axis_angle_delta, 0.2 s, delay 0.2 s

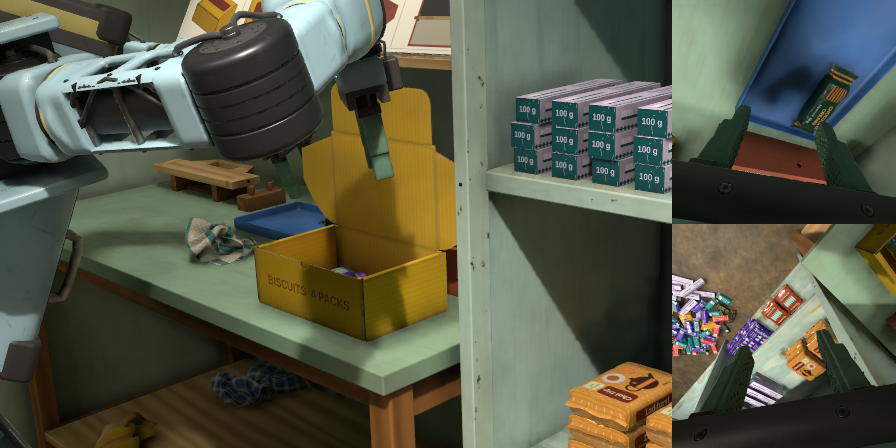R 415 -321 284, 16 -7 -98, 30 95 -2, 60. L 551 313 119, 29 -4 -96, 78 58 22, 61. Base. Camera -43 -1343 521, 35 90 -26, 92 -38 -6

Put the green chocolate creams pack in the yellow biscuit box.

right position: 0.0 0.0 0.0
left position: 5.5 4.1 -0.3; rotation: 0.19 -0.13 -0.97 13.3
base: 0.0 0.0 0.0
